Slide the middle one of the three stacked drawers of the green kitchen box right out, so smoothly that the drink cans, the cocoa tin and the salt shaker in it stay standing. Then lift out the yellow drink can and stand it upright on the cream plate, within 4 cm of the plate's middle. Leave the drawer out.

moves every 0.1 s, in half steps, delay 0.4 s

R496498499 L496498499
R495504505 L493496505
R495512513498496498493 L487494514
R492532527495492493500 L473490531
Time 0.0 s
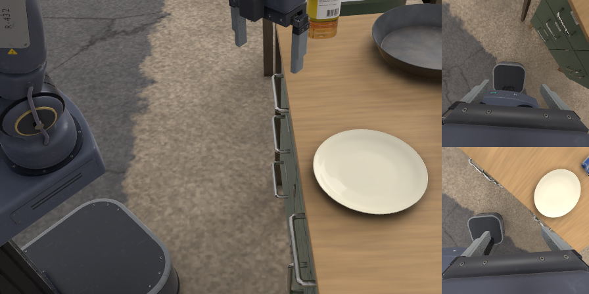C547 R511600396500600500570500429110e437527374 L437593466500600500570500429110e360525475

R488552540492490490494 L461484549
R485568554490488488500 L453478562
R485578562491484486494 L447476569
R485580564491482486500 L445476568
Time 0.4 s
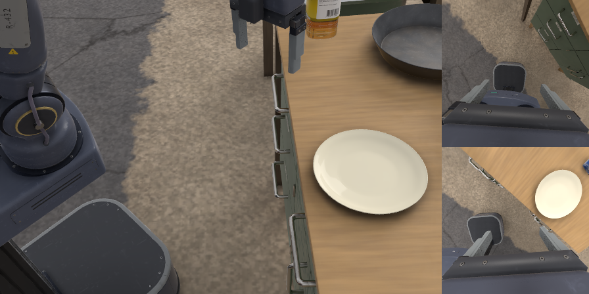C547 R511603398501600499572499430103e437527374 L436593468500600500570500429110e359525476

R483582564491482486493 L443476568
R482584568489482483500 L443474570
R484584568489484483494 L445474570
R484584568491484484500 L445476570
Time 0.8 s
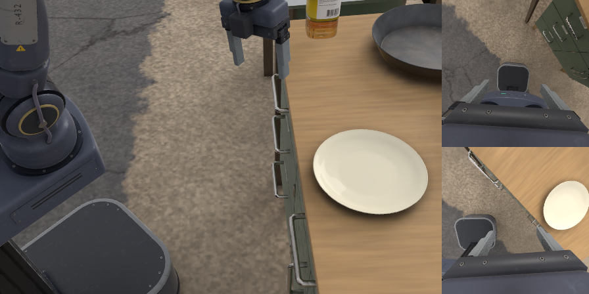C547 R508617409510599493577488438091e439527378 L426589481500600500570500429110e349524480

R484582566491484486494 L445476568
R485580564491482486500 L451478561
R484584566489482485494 L456480556
R485582564489484485500 L467486542
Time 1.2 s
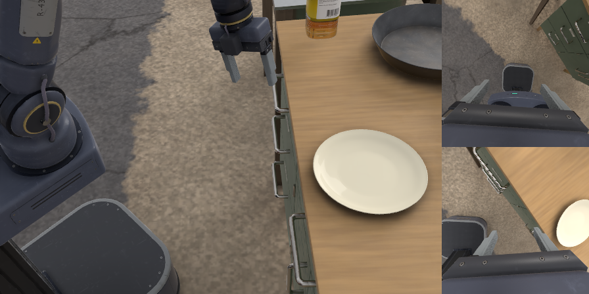C547 R505635423522597487582474449078e445529388 L415583495500600500570500429110e339523482

R486580567491484486493 L478490526
R489582565491482484500 L487494512
R491582563491482484494 L495496503
R493586564491482486500
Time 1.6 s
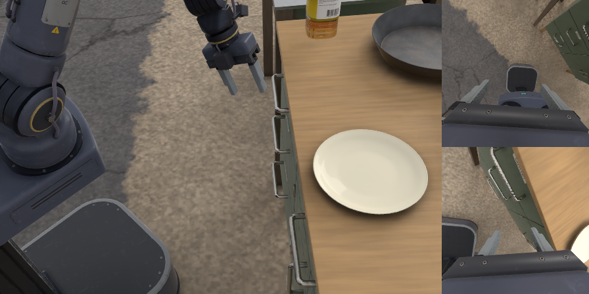C547 R502653437533593483585463462066e450536408 L406579508500600500570500429110e332524483

R500586561491484486494
R509590555489484485500
R518592551489482483495
R531588539491482486500
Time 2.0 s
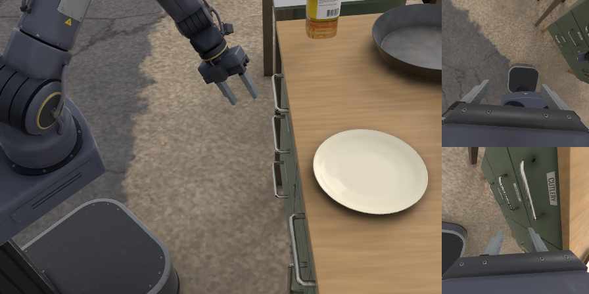C547 R500671451545587481584451476053e448548433 L404578511500600500570500429110e330524483

R542576523492484488500
R543558509494488491500
R535536501495492493500
R521514498499496496500
